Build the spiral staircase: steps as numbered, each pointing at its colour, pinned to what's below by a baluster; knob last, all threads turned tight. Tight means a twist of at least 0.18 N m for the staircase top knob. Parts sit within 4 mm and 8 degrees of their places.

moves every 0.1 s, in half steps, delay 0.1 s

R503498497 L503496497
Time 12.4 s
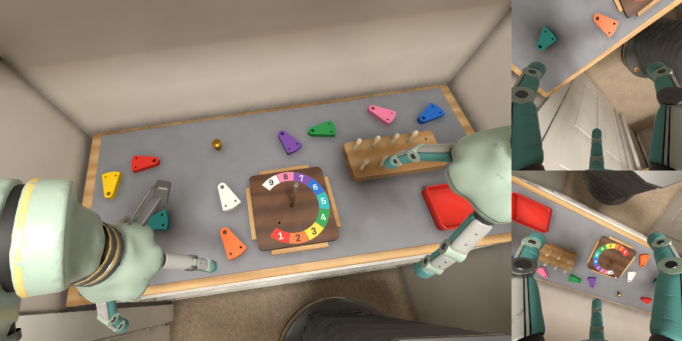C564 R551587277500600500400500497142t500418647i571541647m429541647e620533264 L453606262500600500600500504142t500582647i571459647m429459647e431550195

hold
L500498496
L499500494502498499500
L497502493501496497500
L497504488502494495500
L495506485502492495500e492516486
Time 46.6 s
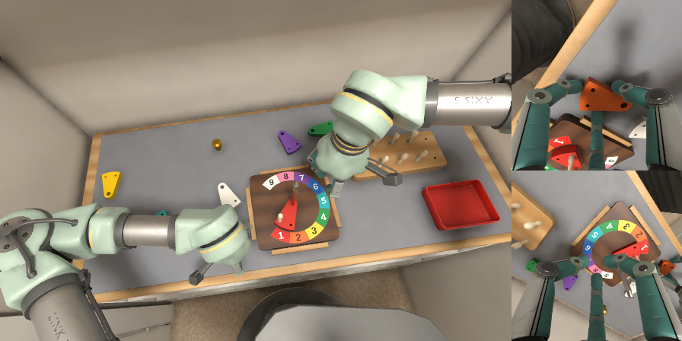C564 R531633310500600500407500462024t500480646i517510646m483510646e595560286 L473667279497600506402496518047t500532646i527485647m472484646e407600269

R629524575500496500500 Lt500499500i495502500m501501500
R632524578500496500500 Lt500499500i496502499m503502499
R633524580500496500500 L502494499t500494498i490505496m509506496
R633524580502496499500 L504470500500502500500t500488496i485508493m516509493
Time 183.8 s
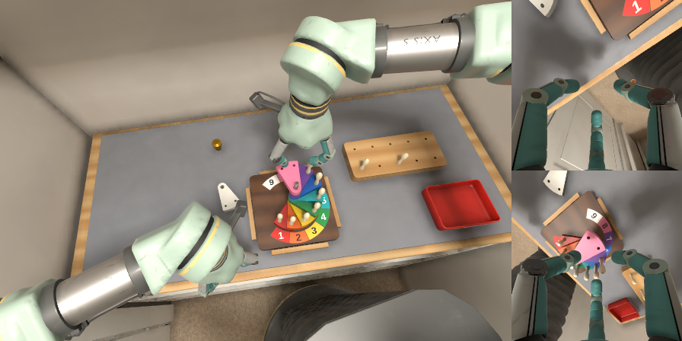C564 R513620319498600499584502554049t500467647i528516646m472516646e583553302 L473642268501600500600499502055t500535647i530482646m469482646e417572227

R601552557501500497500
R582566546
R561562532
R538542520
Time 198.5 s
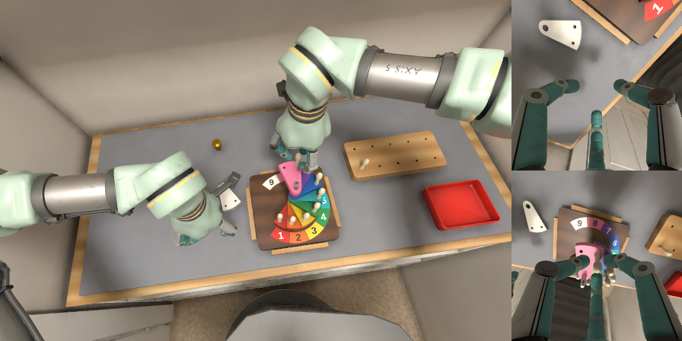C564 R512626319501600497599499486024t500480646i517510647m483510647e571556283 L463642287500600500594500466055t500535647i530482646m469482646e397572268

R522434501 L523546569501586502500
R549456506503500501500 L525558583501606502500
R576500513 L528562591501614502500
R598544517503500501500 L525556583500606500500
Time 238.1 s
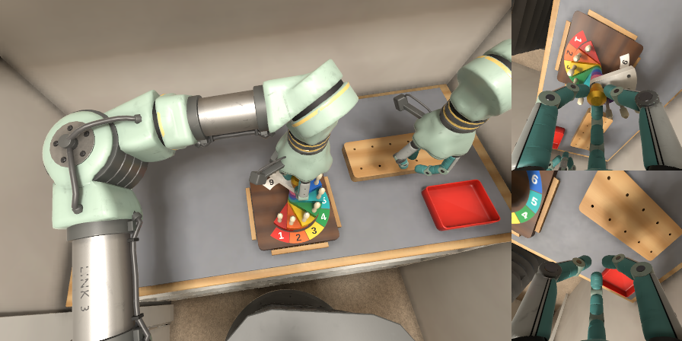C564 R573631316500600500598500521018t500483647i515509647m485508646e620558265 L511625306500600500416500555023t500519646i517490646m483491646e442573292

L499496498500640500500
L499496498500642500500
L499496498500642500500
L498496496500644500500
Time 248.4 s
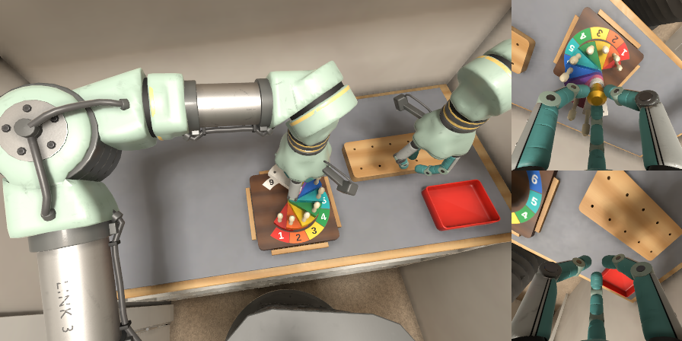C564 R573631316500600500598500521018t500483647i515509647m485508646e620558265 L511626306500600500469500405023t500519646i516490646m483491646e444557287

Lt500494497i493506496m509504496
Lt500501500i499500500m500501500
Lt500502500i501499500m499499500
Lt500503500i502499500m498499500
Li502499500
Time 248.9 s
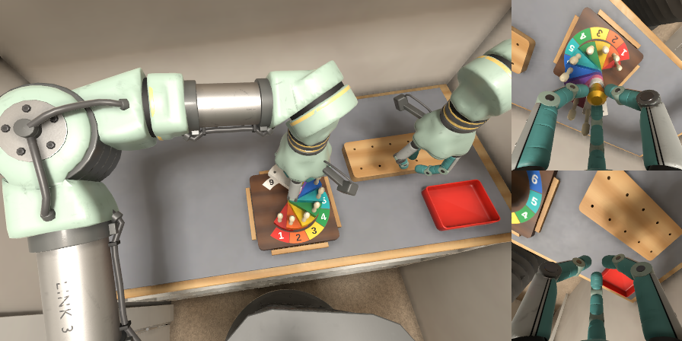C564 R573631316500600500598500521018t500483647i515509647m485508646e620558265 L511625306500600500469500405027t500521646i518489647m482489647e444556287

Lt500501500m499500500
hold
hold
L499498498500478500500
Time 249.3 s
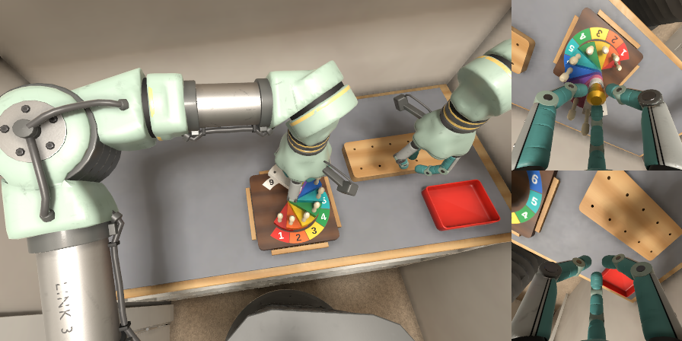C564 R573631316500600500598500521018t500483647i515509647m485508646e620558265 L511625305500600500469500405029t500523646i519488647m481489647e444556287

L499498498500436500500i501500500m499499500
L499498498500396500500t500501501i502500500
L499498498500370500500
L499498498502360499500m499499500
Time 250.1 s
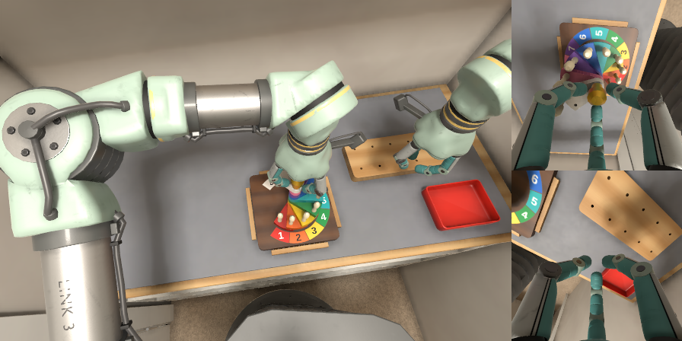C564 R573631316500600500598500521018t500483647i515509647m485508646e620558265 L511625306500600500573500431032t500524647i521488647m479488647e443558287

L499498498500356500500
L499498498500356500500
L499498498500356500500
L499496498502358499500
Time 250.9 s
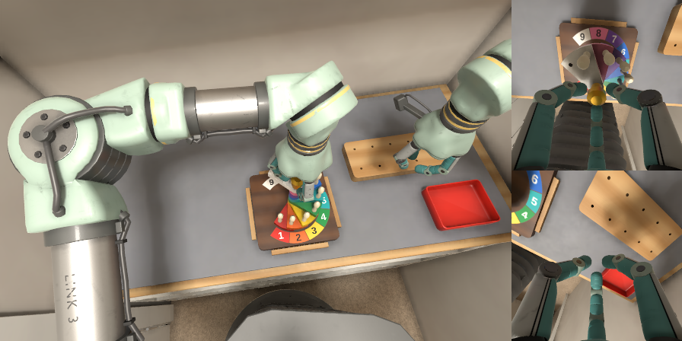C564 R573631316500600500598500521018t500483647i515509647m485508646e620558265 L511625306500600500569500573032t500524647i521488647m479488647e442563289

L499496498500356500500
L499498498500356500500
L497498497500356500500e500530509
L497498497500358500500
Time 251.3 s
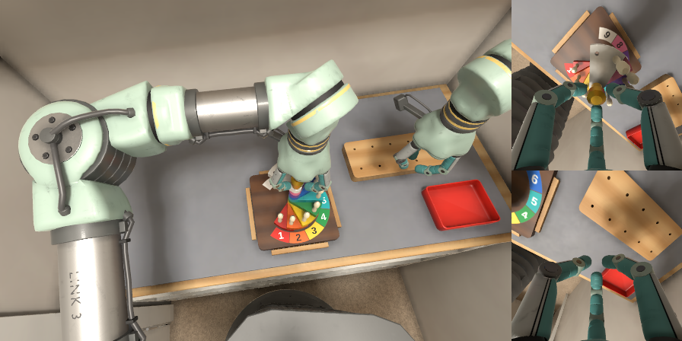C564 R573631316500600500598500521018t500483647i515509647m485508646e620558265 L511625306500600500497500600032t500524647i521488647m479488647e442566290

L498498496500358500500
L499498498500358500500
L499498498500358500500
L499498498500380500500
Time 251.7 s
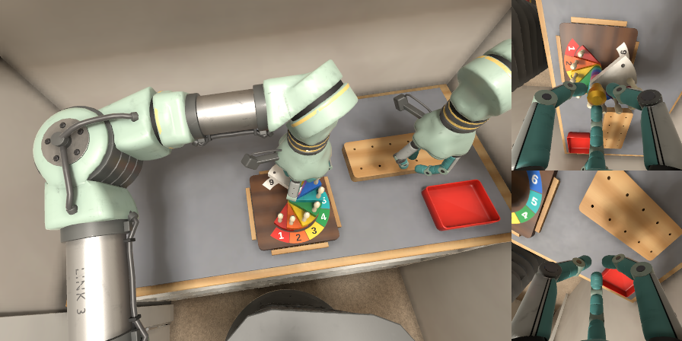C564 R573631316500600500598500521018t500483647i515509647m485508646e620558265 L511625306500600500427500569032t500524647i521488647m479488647e442570291

L499498498502422499500
hold
hold
hold
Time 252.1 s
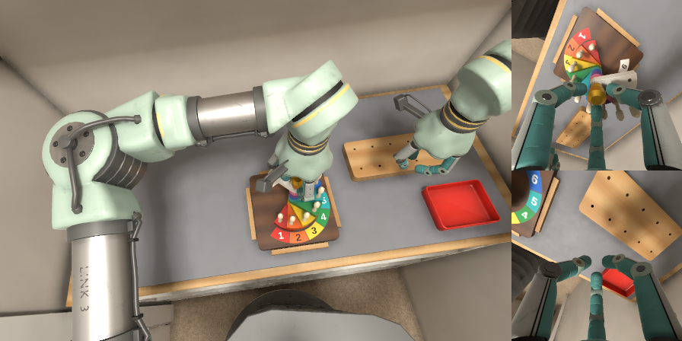C564 R573631316500600500598500521018t500483647i515509647m485508646e620558265 L511625306500600500405500532032t500524647i521488647m479488647e442573292

hold
Lt500495500i496502500m504502500
L497498499498506501500t500494500i495503500m505503500
L497498499500542500500t500494500
L499496498500582500500t500500499i499500500m505503500
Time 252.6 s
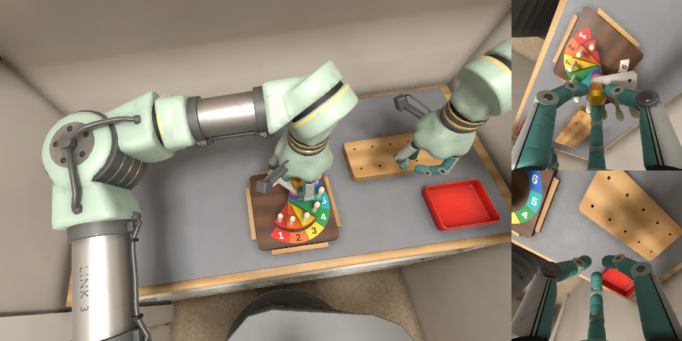C564 R573631316500600500598500521018t500483647i515509647m485508646e620558265 L511625306500600500405500532027t500521647i519489647m482489647e442573292

L499498498500614500500t500494498i493505497m507504497
L498498496500630500500t500485493i482512490m518509490
L498498496500634500500t500481491i478515486m522510486
L498498496500636500500
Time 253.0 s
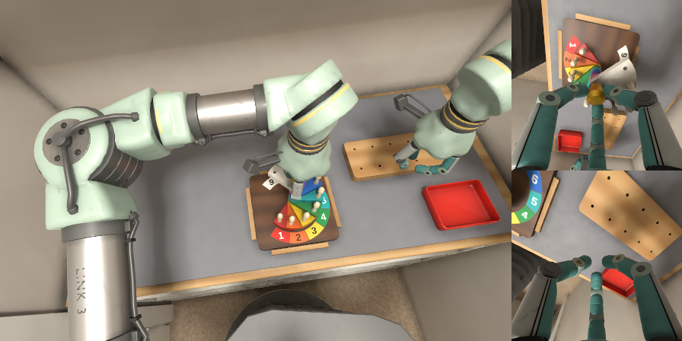C564 R573631316500600500598500521018t500483647i515509647m485508646e620558265 L511625306500600500433500574023t500519647i517489647m483492647e442570291

L498496496500636500500i480515487m521508488
L498496496500636500500i479516486m523509487
L498496496500636500500t500484492i481515487m522508488
L497496497500636500500
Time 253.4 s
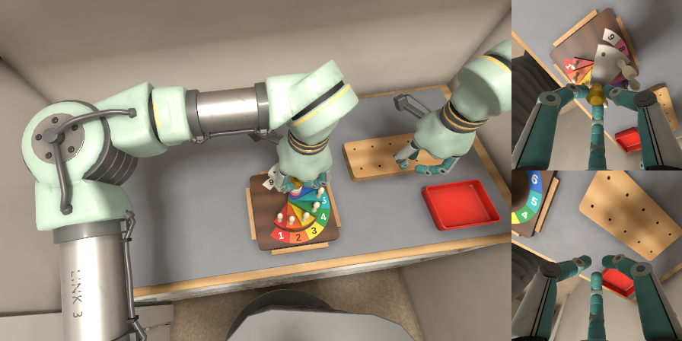C564 R573631316500600500598500521018t500483647i515509647m485508646e620558265 L511626306500600500501500600022t500518646i516489647m483492646e442566290

L497496497500636500500t500482491i480516486m524508487
L497496497500636500500t500484492i481516487m522507488
L497496497500636500500t500481490i479518485m525508485
L497496499500634500500t500479489i476520482m528509483
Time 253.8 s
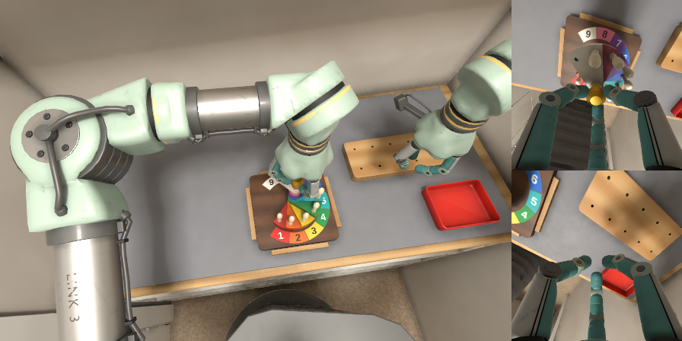C564 R573631316500600500598500521018t500483647i515509647m485508646e620558265 L511626306500600500568500573022t500518646i516489646m483492646e443563289

L497496499499618498500t500477487i474521480m531511480
L497496499499602498500i475522480m531510480
L497496499501586497500t500478488i476523480m532509480
L497496499502580499500
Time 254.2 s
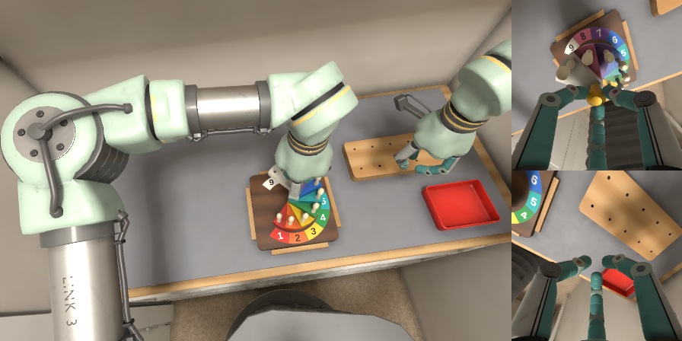C564 R573631316500600500598500521018t500483647i515509647m485508646e620558265 L511626305500600499599500515021t500518646i515488646m482494646e443561289

L497496499502578499500
L497496499500578500500i477524481m533507480
L497496499500578500500
L497496499500578500500i478526481m534505480
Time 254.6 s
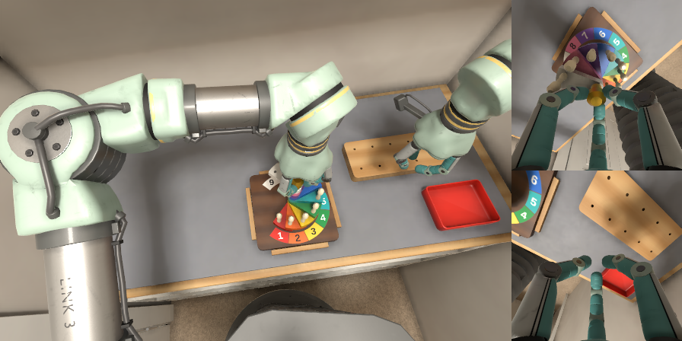C564 R573631316500600500598500521018t500483647i515509647m485508646e620558265 L511626305500600500596500472021t500518646i514487646m482494646e443560288

L497496499502578499500
L497496499502578499500i479527480m535504480
L497496499502578499500
L498496501500578500500t499478488i480529480m535502480
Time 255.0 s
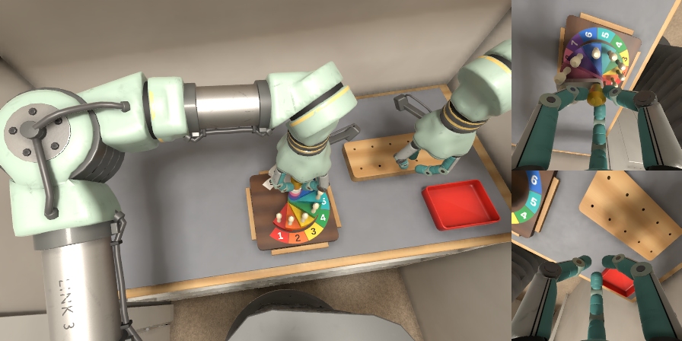C564 R573631316500600500598500521018t500483647i515509647m485508646e620558265 L511626305500600500577500436022t500518646i513486646m481495646e443559288

L498496501500580500500t499478488i481531479m536500480
L498496501500580500500
L498496501502580499500t499478488i484534480m536496481
L500496500502578499500t499478487i485536479m536493481
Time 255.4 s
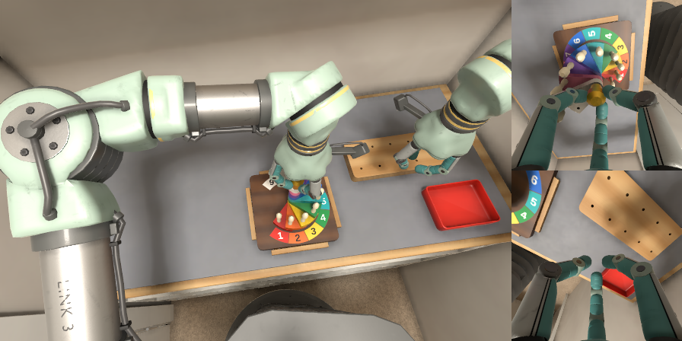C564 R573631316500600500598500521018t500483647i515509647m485508646e620558265 L511626305500600499544499410021t500518646i510484645m482500645e443558287

L500496500502578499500t499477487m534491483
L503496501500580500500t498478487i486538479m531489484
L503496501500580500500t498479488m530488485
L503498501500576500500t498480489m528487487
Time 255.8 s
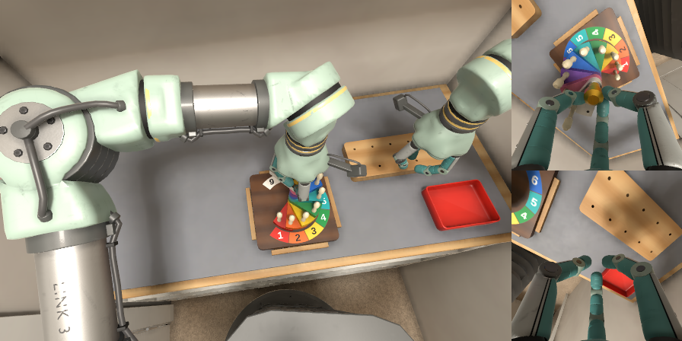C564 R573631316500600500598500521018t500483647i515509647m485508646e620558265 L510626305500600500504500400018t500515645i508479645m487504643e443557287

L503498501500554500500t498481489m526486488
L502498499501532502500t500481489i482529483m520501487
hold
Li482528484m518501489
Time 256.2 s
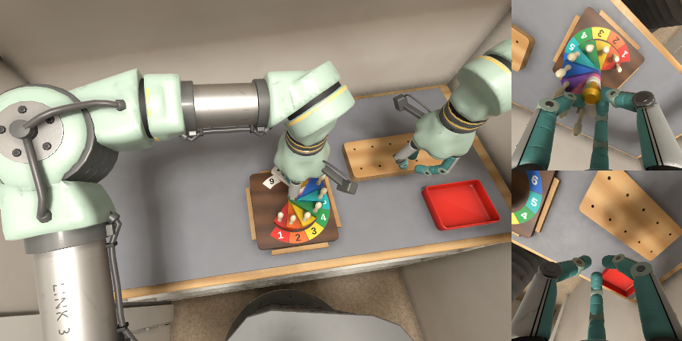C564 R573631316500600500598500521018t500483647i515509647m485508646e620558265 L510625305500600500471500404015t500514644i506478643m492505640e443556287

hold
hold
L499498498
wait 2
Lt500480489i485528485
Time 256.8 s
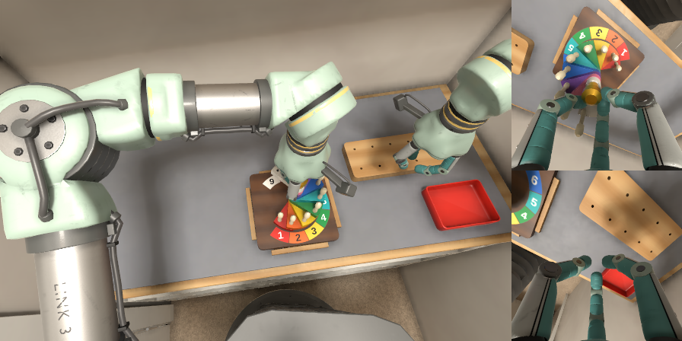C564 R573631316500600500598500521018t500483647i515509647m485508646e620558265 L510626305500600500468500405015t500514644i504478643m491506640e444556287

Lt500482490i484524485m515503490
L502496499t500492496i492509495m507500496
Lt500501500i501500500m500499500
L503496501t500502500i502500500m499499500
Lt500503500i504499501m498498500
Lt500503499i505499500m498497500
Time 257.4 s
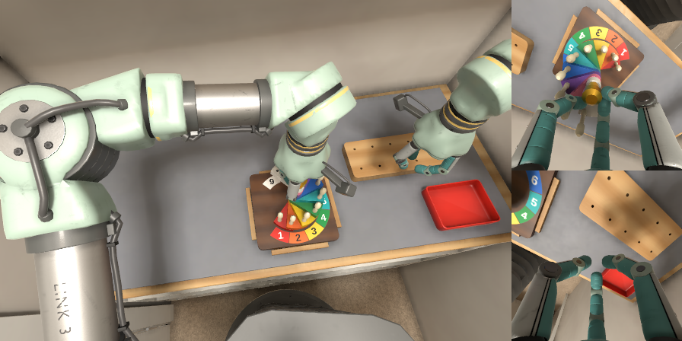C564 R573631316500600500598500521018t500483647i515509647m485508646e620558265 L510626305500600500468500405019t500516645i504477643m489507641e444556287

Lt500505500i508499502m492491503
Lt500506501i510505503m492483505
Lt500507502i510508503m491481505
Lt500504502i508509502m493483504
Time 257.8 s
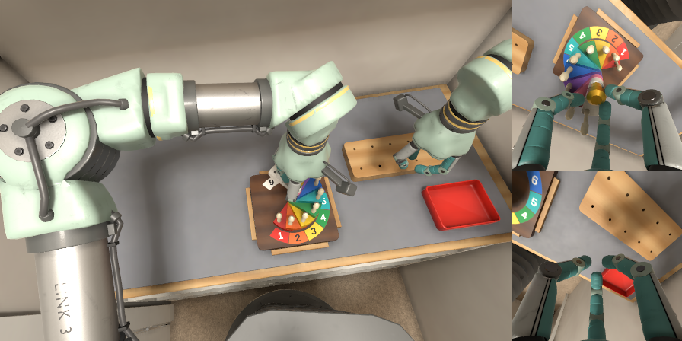C564 R573631316500600500598500521018t500483647i515509647m485508646e620558265 L511626306500600500468500405029t500522645i511477644m480501643e444556287

Lt500500501i506506501m498492502
Lm502499500
Li502502501
L498498496499478498500i501501500
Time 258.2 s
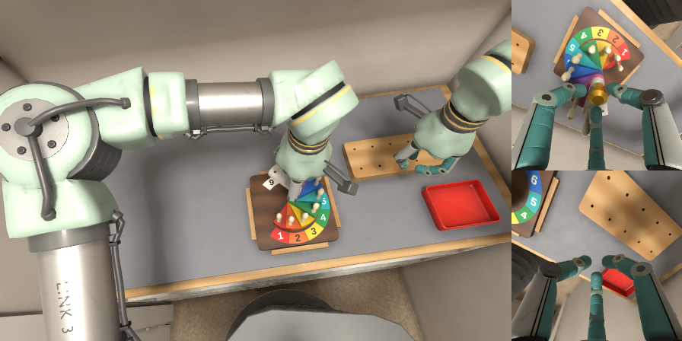C564 R573631316500600500598500521018t500483647i515509647m485508646e620558265 L511625306500600500469500405035t500525647i520487646m476485647e444556287

L499498498499450498500
L499496498500424500500m501501500
L499496498500412500500
L499496498502428499500
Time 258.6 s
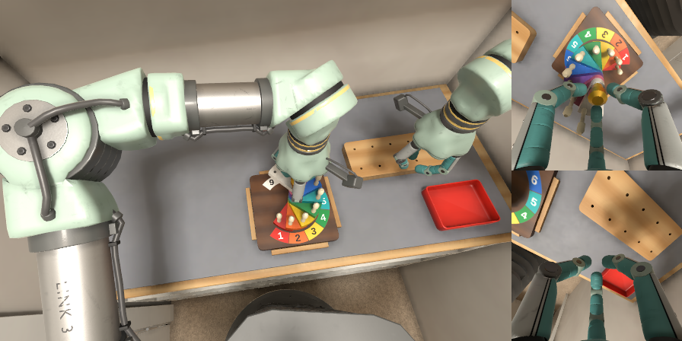C564 R573631316500600500598500521018t500483647i515509647m485508646e620558265 L511626306500600500489500401033t500524647i521488646m479487646e444557287

L498498496502456499500
hold
L497498497500494500500
hold
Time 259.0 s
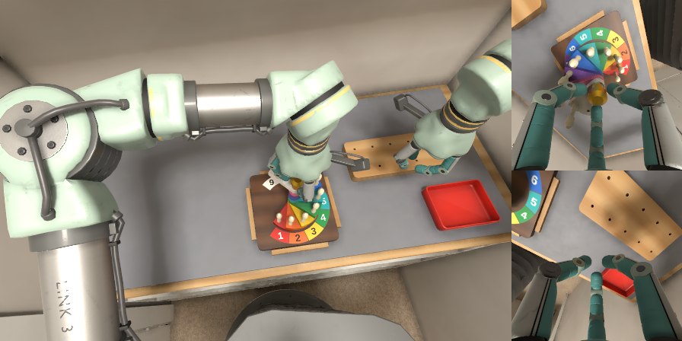C564 R573631316500600500598500521018t500483647i515509647m485508646e620558265 L511625306500600500520500402033t500524647i521488646m479488646e443557287

hold
Lt500495500i496503500m504502500
L498498496
Lt500495500m504502500
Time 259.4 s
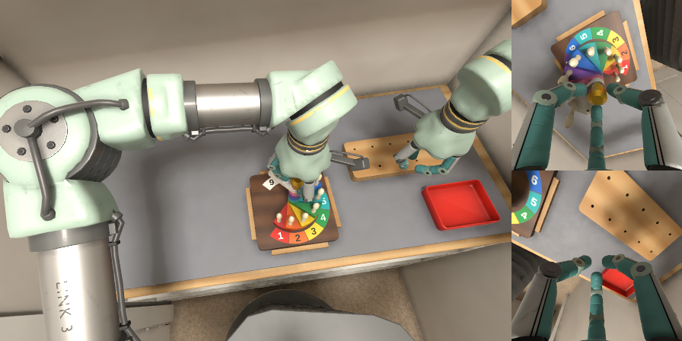C564 R573631316500600500598500521018t500483647i515509647m485508646e620558265 L511625306500600500521500402031t500523647i520488646m480488646e443557287

L498496496t500500499i496502500m504502500
Lt500495498i495503498m505503498
L498498496t500486493i484509491m515510491
L498498496t500477489i475515483m525515483
Lt500476487i473516480m527516481
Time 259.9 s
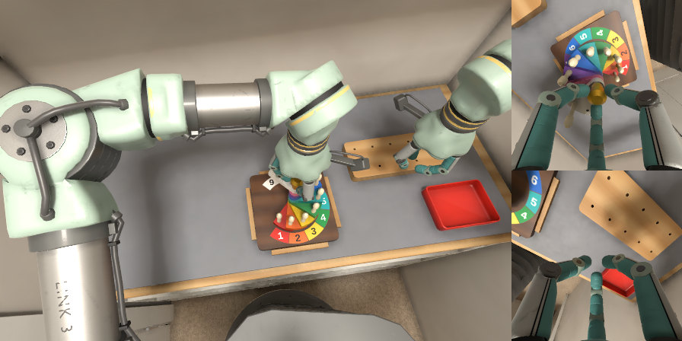C564 R573631316500600500598500521018t500483647i515509647m485508646e620558265 L511625306500600500521500402024t500520646i517490646m483490646e443557287

Li473516481
L499496498500502500500t500478488
L499496498500512500500
L499496498500522500500
L498496496500532500500
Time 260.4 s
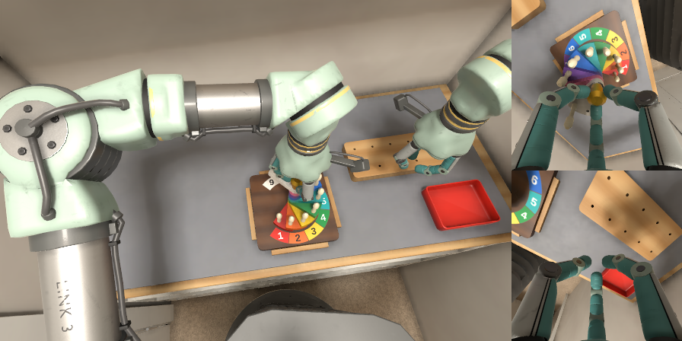C564 R573631316500600500598500521018t500483647i515509647m485508646e620558265 L511626305500600500518500402022t500519646i515490646m484490646e443557287

L498496496500536500500
L497496497500538500500i476518482
L497496497502538499500
L497496497502538499500i478520482m529513481
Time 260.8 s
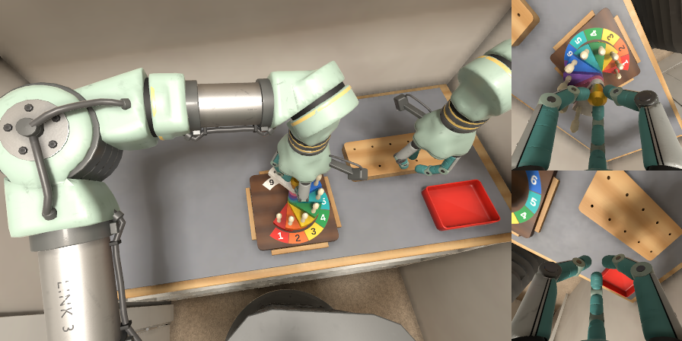C564 R573631316500600500598500521018t500483647i515509647m485508646e620558265 L511626305500600500499500400022t500519646i513488645m481493646e444557287

L497496497502538499500i480521483m530511481
L495496498500532500500
L495496498500526500500i482522483m533509481
L495496498500518500500
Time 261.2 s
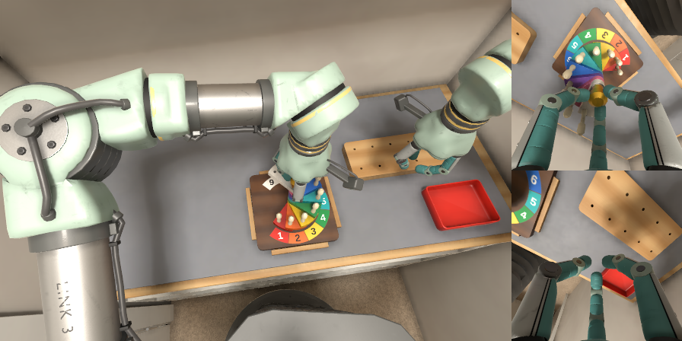C564 R573631316500600500598500521018t500483647i515509647m485508646e620558265 L511626305500600500480500402022t500519646i511487645m480495646e444556287

L495496498500516500500i483524483m534507480
L495496498500514500500
L495496498500514500500t499478488i484526483m535505480
hold
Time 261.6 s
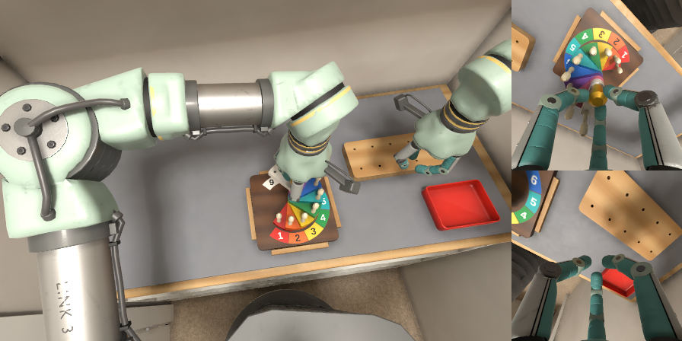C564 R573631316500600500598500521018t500483647i515509647m485508646e620558265 L511626305500600499473499404022t500519646i511487645m480495645e444556287

Lt499478488i484528482m535503480
L497498497500498500500
Lt499478488i485530482m535502480
hold
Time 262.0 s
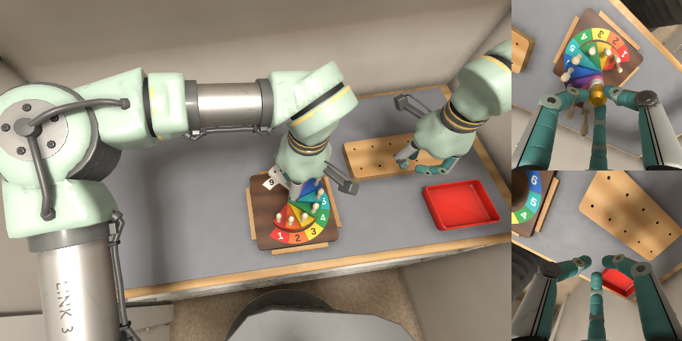C564 R573631316500600500598500521018t500483647i515509647m485508646e620558265 L511626305500600499472499404022t500519646i511487645m481495645e444556287

Lt499478488i485531481m536501480
Lt499478488
Lt499485493i485519488m525501489
Lt500496498i497505498m506500498
Lt500501500i501500500m499500500
Lt500503500i502500500m498499500
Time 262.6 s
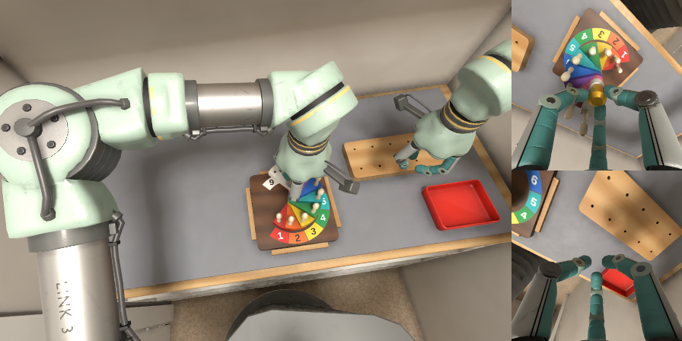C564 R573631316500600500598500521018t500483647i515509647m485508646e620558265 L511626305500600499473499404024t500519646i512485645m480495646e444556287

Lt500504500i503500500m498498500
L499498498t500505500i506499500m496496500
Lt500508500i512498500m494493500
Li511499501m496493501
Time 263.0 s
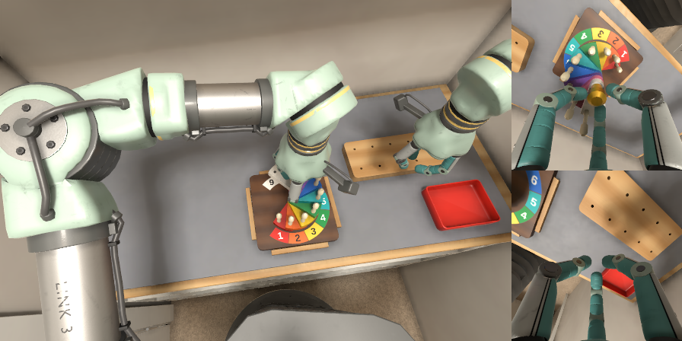C564 R573631316500600500598500521018t500483647i515509647m485508646e620558265 L511626305500600499472499404032t500524646i516484646m477492646e444556287

Li508500501
Li503501501m500497501
Lm500498500
hold
L498490496
L498474496
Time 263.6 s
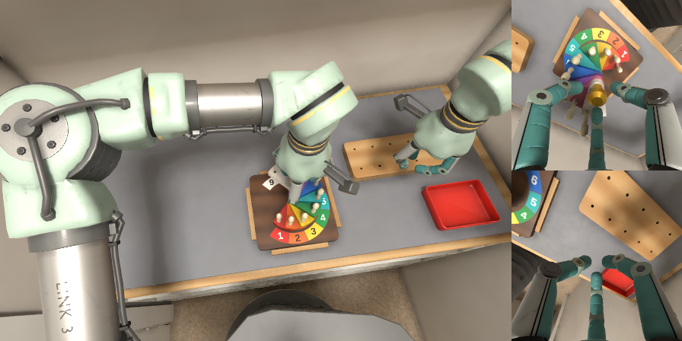C564 R573631316500600500598500521018t500483647i515509647m485508646e620558265 L511626305500600499472499404044t500530646i526484647m474485647e444556287

L498452496
L499432498
L498420496
L498412496
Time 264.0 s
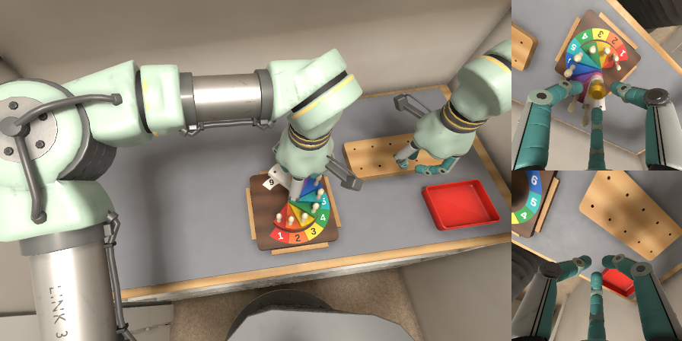C564 R573631316500600500598500521018t500483647i515509647m485508646e620558265 L511620305500600499472499404044t500530646i526484647m474485646e444553285

L498416496
L499428498
L499444498
hold
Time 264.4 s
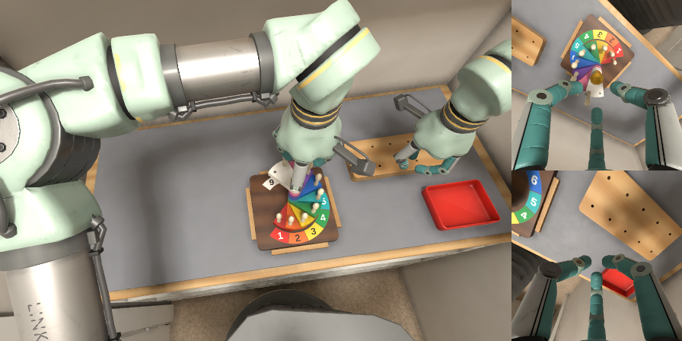C564 R573631316500600500598500521018t500483647i515509647m485508646e620558265 L511607305500600499472499404044t500530646i526484647m474485646e445546282

L498482496
hold
hold
hold
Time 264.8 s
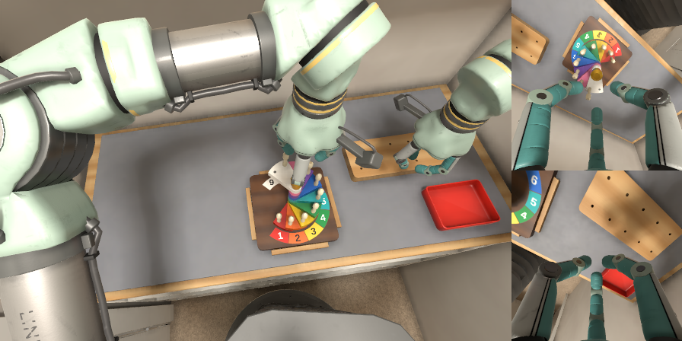C564 R573631316500600500598500521018t500483647i515509647m485508646e620558265 L511603305500600499472499404044t500530646i526484647m474485646e445543280

hold
hold
hold
hold
